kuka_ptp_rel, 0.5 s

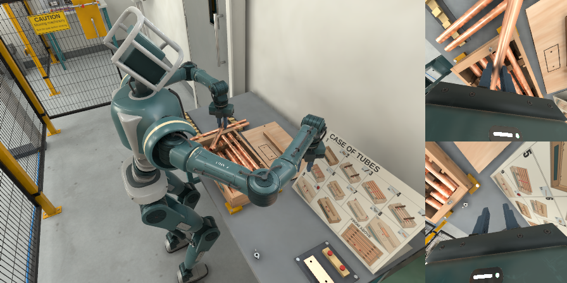R joints 81 60 -76 88 85 -96 -35, 492 -365 183, -1 0 -100, 89 -46 -1, 30. L joints 78 29 -82 117 -99 97 -48, 363 68 153, 1 1 -100, 71 -70 0, 18. Torso joints 391. Base. Camera -55 -860 941, 27 70 -66, 90 -42 -8

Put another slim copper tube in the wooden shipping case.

L: PTP_REL {A1 -0.70, A2 -14.05, A3 -0.45, A4 -6.47, A5 -1.78, A6 1.61, A7 27.69}
L: GRIP(9.2)
